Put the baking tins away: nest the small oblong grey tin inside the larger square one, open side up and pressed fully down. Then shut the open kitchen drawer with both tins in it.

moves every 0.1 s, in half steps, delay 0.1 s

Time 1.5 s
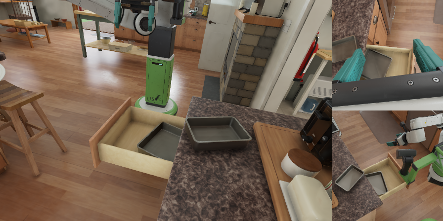C533 R476526403502570429400500497094e395503458

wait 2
R504500498502498501500
R510502493506492502500
R517506487509488502500
R522508484510482503500
R527510480514478505500
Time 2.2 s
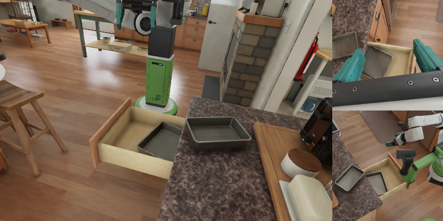C533 R479527401506573432401499490094e396503456

R532512474516472505500
R540514470518468503500
R545518466518464503500e523520455
R550522462518460503500e527520453
R555524459516456502500e534524448
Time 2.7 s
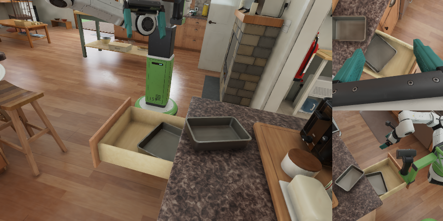C533 R489532393520584449408499461094e401508445

R560528455516452499500e539530444
R563532455514452498500e541532444
R564538453511450498500e546532444
R568542451508450496500e549532447
R568548451508450493500e552534449
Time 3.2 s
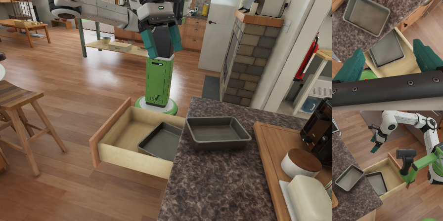C533 R506541381538589475434507425094e412516430

R570552452506452492500e556534451
R569556454502454491500e559536454
R568558455499456492500e561534458
R564560457496460492500e559530464
R558562461493464492500e558526468
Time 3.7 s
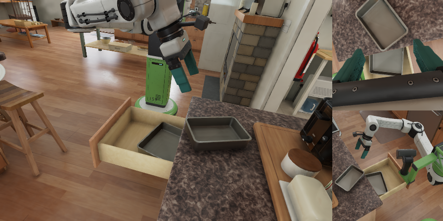C533 R525556368551586498473513405094e428525417

R554562463492466491500e555526473
R551560468492470491500e552530476
R546558472490472493500
R539552477489476494500
R533548479491480496500e537510487
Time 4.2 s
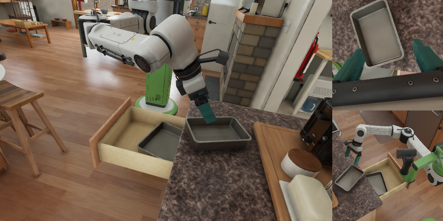C533 R539572359556583508503507400094e444533410

R527538483491484498500e533498489
R521530485491488498500e525506493
R514524491494490498500e518510496
R509514494497494498500
R507506498
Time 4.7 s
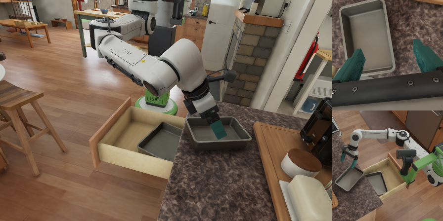C533 R545581356556582510517500401094e452536408

hold
hold
hold
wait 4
R512518504500500500460
R528542506500500500460
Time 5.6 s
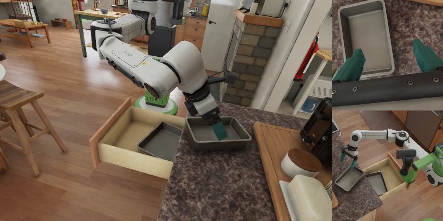C533 R546582355557582510517500401094e453537407

R541562508500500500460
R547570507
R546566509
R540556507499500502460
R531544505499500502462
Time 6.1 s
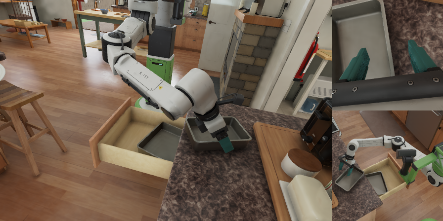C533 R557599357557582510517500401072e461546407

R522532504
R510516503
hold
hold
R500498500500500500462
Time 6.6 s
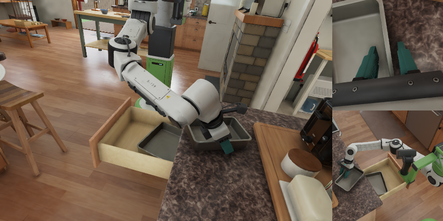C533 R561605358556582510517500401039e466549407

hold
hold
hold
hold
hold
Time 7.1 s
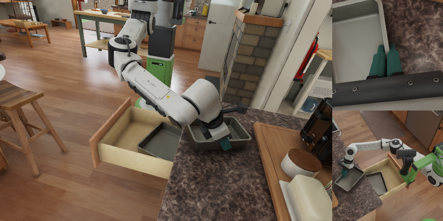C533 R561605358556582510517500401008e466549407

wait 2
R493474502
R484452508500504500500
R459450519500508500500
R433466530501514498500
R413480538501518498500
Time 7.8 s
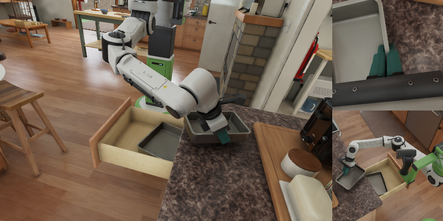C533 R557598360556582507514499401007e459545407

R405494544503518500500
R401500546502520501500e389478543
R400502545502520501500e394474549
R400502545503520500500
R400504545503520500500
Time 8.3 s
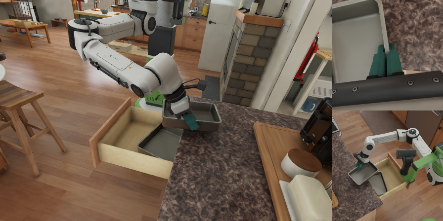C533 R531596371557582496495499400007e428539417

R400502545502520501500
R400506545502520501500
R404520543503522500500
R409536540503524500500
R424558536502524501500
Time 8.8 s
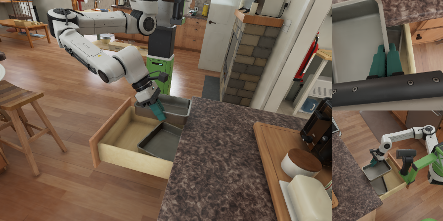C533 R504598383556582485475499403007e403536436

R440578528502524501500
R464596516500522500500
R487602508501518498500
R514594498502514501500
R534578490502510501500
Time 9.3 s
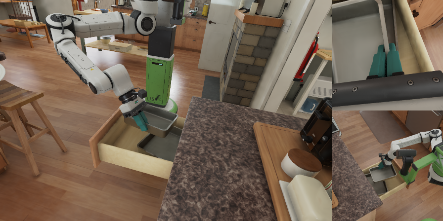C533 R491621388552582474455500411007e396544446

R555554486
R563532485
R559516487500502500500
R546510489
R526502495
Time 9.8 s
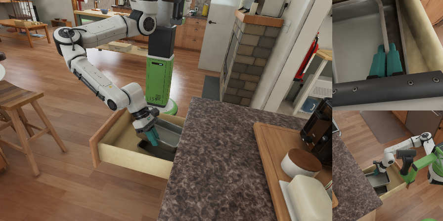C533 R504635385550582472451500413007e407553435

hold
hold
hold
R511498498503500500500
R524500495
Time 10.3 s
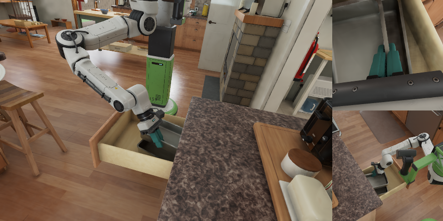C533 R508635384550582471451500413007e410554433

R529500494
R525502493501500498500
R518508496
R508518499501500498500
R502532501
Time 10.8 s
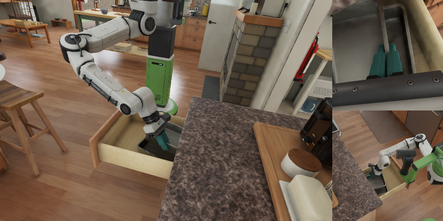C533 R514637383550582472450501413007e414556429

R499542502
R500542500
R500536503
R500524503
R500516500
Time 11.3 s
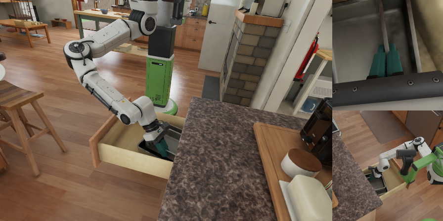C533 R514648383550582472451501413007e417563429

R500512500
R499510502
hold
R499504502
hold
hold
R500498500
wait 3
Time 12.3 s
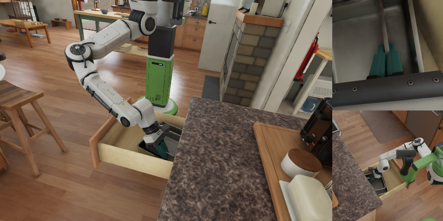C533 R514650382550582472451501413007e417565430

R500500500500500500521
hold
hold
hold
hold
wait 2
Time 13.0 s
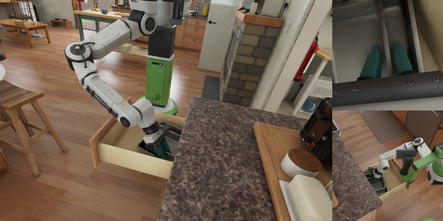C533 R514650382550582472451501413028e417565430

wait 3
R491478506
R482456511
R466442512
R452438512500502500500
R431440506500504500500
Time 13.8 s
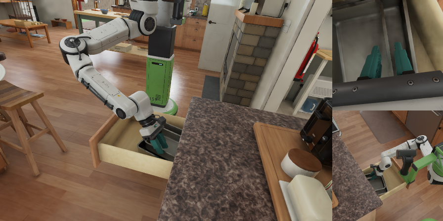C533 R508640384550582472450501413028e412559432

R416448503498506499540
R407452501500508497540
R407452501500508497540
R407452501498506499540
R406454500498506499540
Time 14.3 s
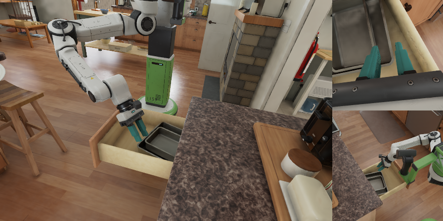C533 R485626385549581468445501417035e396547447

R404458499500508500540
R404462502500508500540
R400470501498508499536
R397480501498508499500
R397492501498508499500
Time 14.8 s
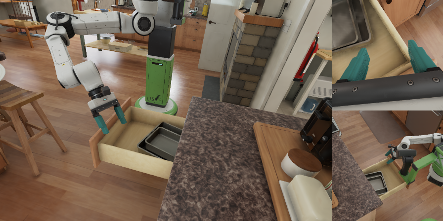C533 R458616385547580464439500421080e385543468

R396500500498506499500
R396510500498506499500
R403518500498508499500
R423540500498508499500
R446564500498508499500
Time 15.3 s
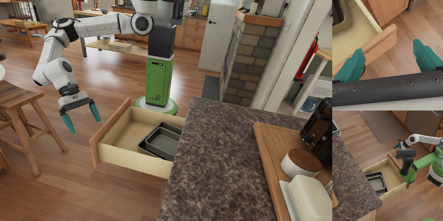C533 R431619385546579460434500425094e382550485

R474582498500506500500
R495586496500504500500
R511572496
R515548496499502502500
R511524498
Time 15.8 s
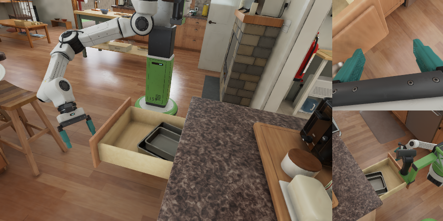C533 R427639384545579458431500428094e385565486

hold
hold
hold
R514498498
R528498493
R540498490
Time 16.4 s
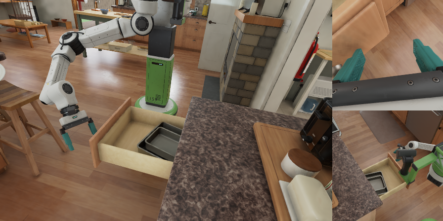C533 R429640384544579457431500428094e386566485

R549498487
R573500482
R591500478
R601500475
R603500474
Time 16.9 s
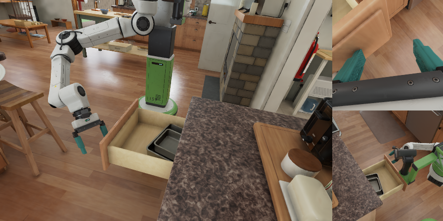C533 R444640380544579457431499428094e387563475

R603500474
R602498473
R602498473
R601498475
R601498475
